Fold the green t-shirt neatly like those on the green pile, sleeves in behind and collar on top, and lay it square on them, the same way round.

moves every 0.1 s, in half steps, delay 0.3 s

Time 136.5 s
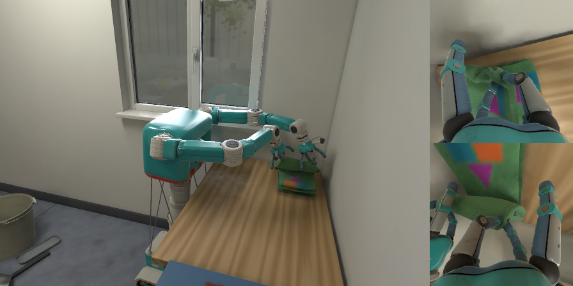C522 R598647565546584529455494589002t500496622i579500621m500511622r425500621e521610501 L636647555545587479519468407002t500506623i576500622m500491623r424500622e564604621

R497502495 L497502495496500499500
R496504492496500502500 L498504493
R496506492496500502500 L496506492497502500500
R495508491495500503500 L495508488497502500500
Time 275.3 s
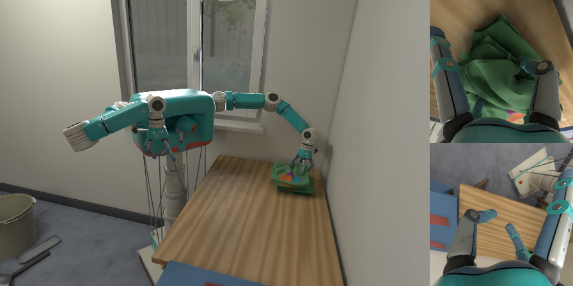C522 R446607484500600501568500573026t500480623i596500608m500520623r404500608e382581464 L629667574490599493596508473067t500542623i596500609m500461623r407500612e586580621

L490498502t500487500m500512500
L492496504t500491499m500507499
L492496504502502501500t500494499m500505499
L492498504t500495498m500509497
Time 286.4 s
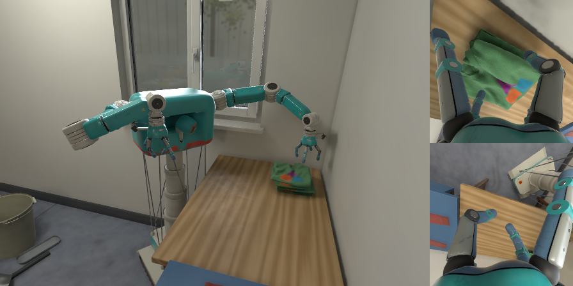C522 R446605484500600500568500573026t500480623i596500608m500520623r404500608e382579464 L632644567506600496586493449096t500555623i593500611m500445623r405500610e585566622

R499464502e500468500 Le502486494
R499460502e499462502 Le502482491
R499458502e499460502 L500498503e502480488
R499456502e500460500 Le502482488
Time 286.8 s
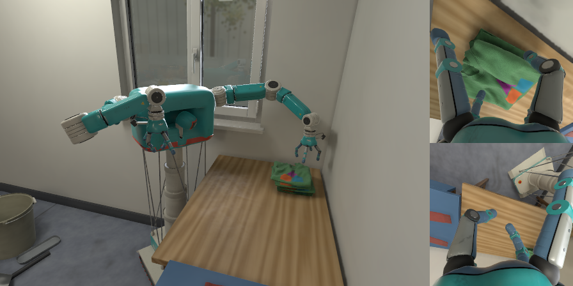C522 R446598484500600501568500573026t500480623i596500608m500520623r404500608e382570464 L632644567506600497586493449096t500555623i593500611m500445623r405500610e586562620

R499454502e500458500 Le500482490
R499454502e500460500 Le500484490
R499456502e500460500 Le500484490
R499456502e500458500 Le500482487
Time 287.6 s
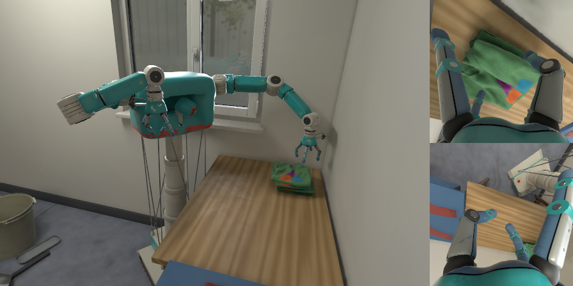C522 R446581484500600501568500573026t500480623i596500608m500520623r404500608e382554465 L632644567506600496586493449096t500555623i593500611m500445623r405500610e586554616

R499470502e500472500 Le498490490
R499472502e500474500 Le497494495
R499476502e500480500 L499496502e498496496
R500482503e500486500 Le498494496
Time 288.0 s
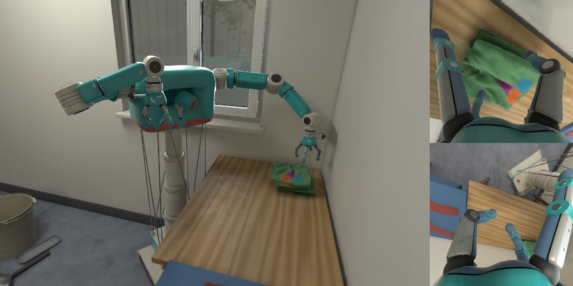C522 R446573484500600501568500573026t500480623i596500608m500520623r404500608e381546465 L632644567506600496586493449096t500555623i593500611m500445623r405500610e586551613

R499486502e500490500 L497496500501502498500e498496496
R499490502
hold
L500496503
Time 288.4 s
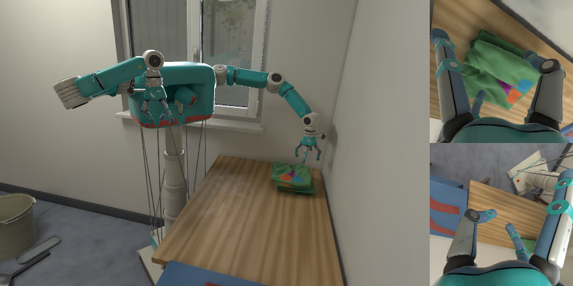C522 R446568484500600501568500573026t500480623i596500608m500520623r404500608e381541465 L632644567506600497586493449096t500555623i593500611m500445623r405500610e585550611

hold
hold
Li502500498
Lt500504500i503500497m500496500r497500497
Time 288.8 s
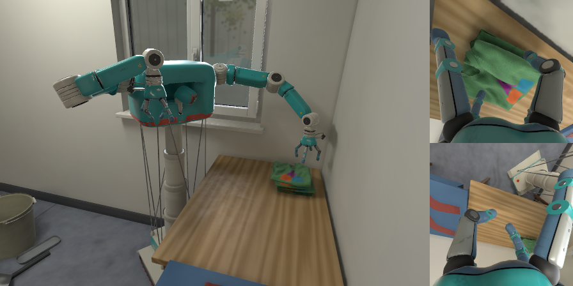C522 R446568484500600500568500573026t500480623i596500608m500520623r404500608e382541465 L632644567506600497585493448096t500555623i593500611m500445623r405500610e585550611

Lt500519497i506500495m500481498r495500495
Lt500537488i510500491m500466490r492500492
Lt500541480i511500488m500458479r491500490
Lt500531478i509500490m500466477r492500491
Lt500516485
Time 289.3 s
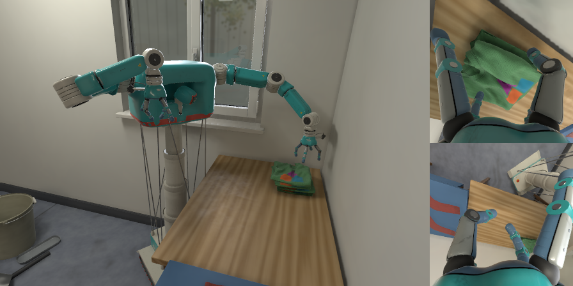C522 R446567484500600501568500573026t500480623i596500608m500520623r404500608e382541465 L632644567506600497585493448118t500566622i594500610m500435623r404500609e585550611

hold
hold
L497498500
L492500501499504502500
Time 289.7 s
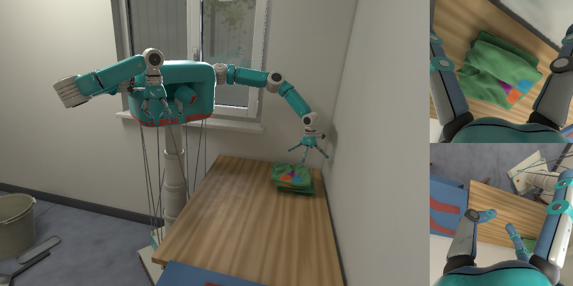C522 R446567484500600500568500573026t500480623i596500608m500520623r404500608e382541465 L632644567506600497585493448126t500604600i603500601m500396601r397500601e585550611

L483500499500512503500
L477502499502516501500
L473504498502518501500
L467508496502522504500
L463512495503526505500
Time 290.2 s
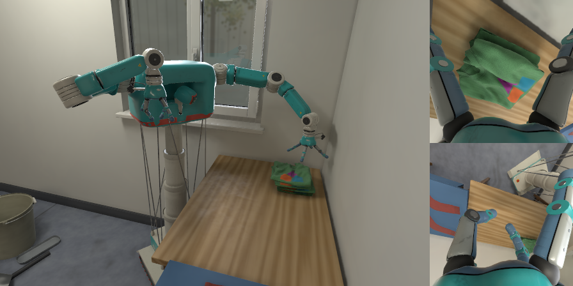C522 R446567484500600500568500573026t500480623i596500608m500520623r404500608e382541465 L630644567505600497583494445126t500604600i603500601m500396601r396500601e585550612

L460518495503528505500
L459522497503528503500
L461526497503526503500
L467528496500524503500
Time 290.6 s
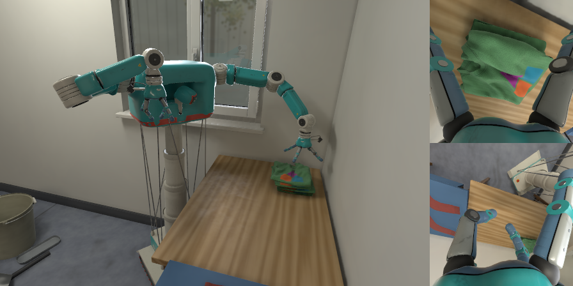C522 R446567484500600500568500573026t500480623i596500608m500520623r404500608e382541465 L623647566503600498573497432126t500604600i603500601m500396601r396500601e585549612

L474532497500518503500
L480534499500514500500
L484534500500510500500
L489532501500508500500
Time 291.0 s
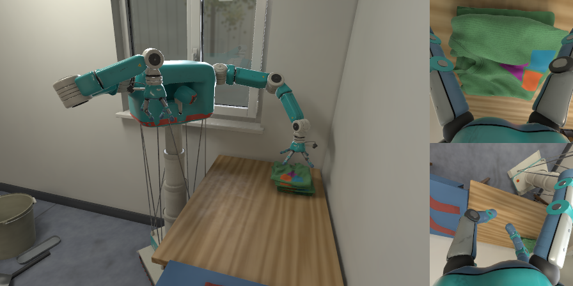C522 R446567484500600500568500573026t500480623i596500608m500520623r404500608e382541465 L615653565500600499558499418126t500604600i604500601m500396601r396500601e585552612

L492528501500506500500
L494522501
L497518500
L499514502
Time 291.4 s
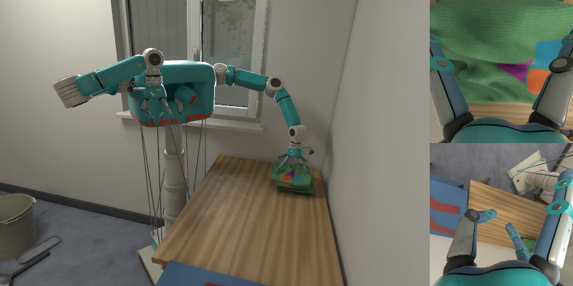C522 R446567484500600500568500573026t500480623i596500608m500520623r404500608e382541465 L611661564500600500550500414126t500604600i604500601m500396601r396500600e584557609

L499506502
L497500500500502500500
hold
hold
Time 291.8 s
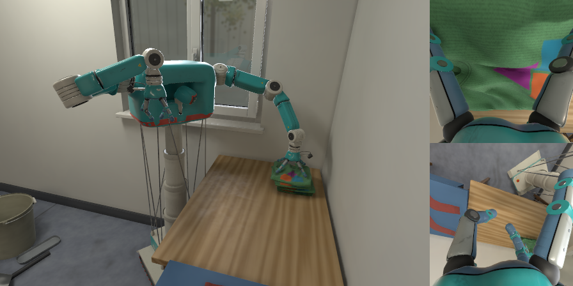C522 R446567484500600501568500573026t500480623i596500608m500520623r404500608e382541465 L611666564500600500549500413126t500604600i604500601m500396600r396500600e583561608

hold
L500500503
L500502503
L499506502
L499510502
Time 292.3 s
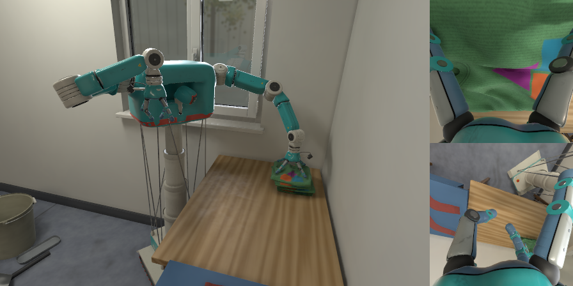C522 R446567484500600500568500573026t500480623i596500608m500520623r404500608e382541465 L610666564500600500549500413126t500604600i604500600m500396600r396500600e583561608

L499514502
L499514502
L500512500
L500512500
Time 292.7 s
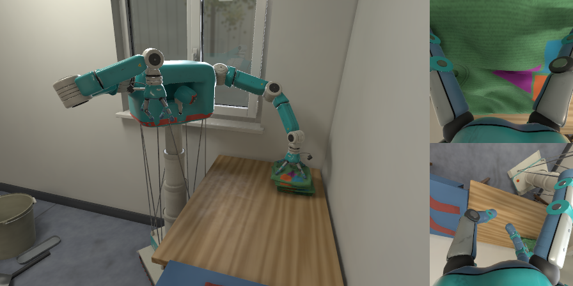C522 R446567484500600500568500573026t500480623i596500608m500520623r404500608e382541465 L611668564500600500549500413126t500604600i604500600m500396600r396500600e582563607

L499510502
L497506500i502500498
hold
Lt500501499i502500497m500498498r498500498
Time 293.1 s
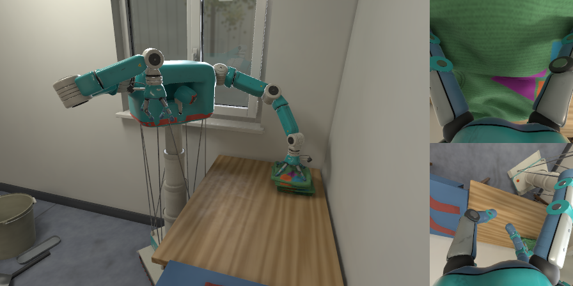C522 R446567484500600500568500573026t500480623i596500608m500520623r404500608e382541465 L611672564500600500549500413126t500604600i604500600m500396600r396500600e581567606

hold
Li502500497m500498497r498500497
Lr497500496
Lt500501498m500497496r497500496
Li502500497m500497496
Lt500501498
Lm500497496
Lt500502497r497500496
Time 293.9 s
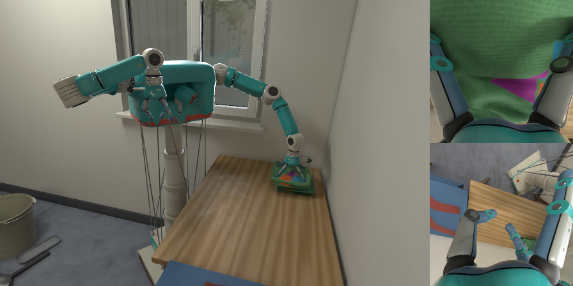C522 R446567484500600500568500573026t500480623i596500608m500520623r404500608e382541465 L611672564500600500549500413126t500605599i605500599m500396600r396500600e581567606

L499500502500500500500
L499500502500498500500m500497495
Lt500502497
L499500502500496500500r497500495
L498500499t500502497m500497495
L498500499500494500500i503500496
L498500499500492500500
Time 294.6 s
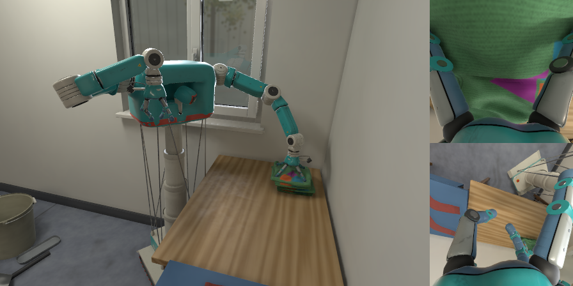C522 R446567484500600500568500573026t500480623i596500608m500520623r404500608e382541465 L611672564500600500550500414126t500605599i605500599m500395599r395500600e581567606

L498500499500492500500
L498500499500492500500r497500495
L498500499500490500500
L498498499500488500500
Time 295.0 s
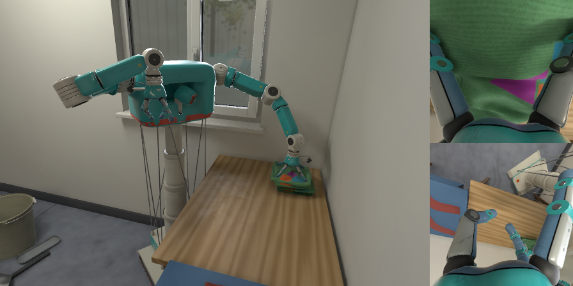C522 R446567484500600500568500573026t500480623i596500608m500520623r404500608e382541465 L611672564500600500554500416126t500605599i605500599m500395599r395500599e581567605

L498498499500490500500
L498500499500490500500
L498500499500490500500i503500495m500496495
L498500499500492500500
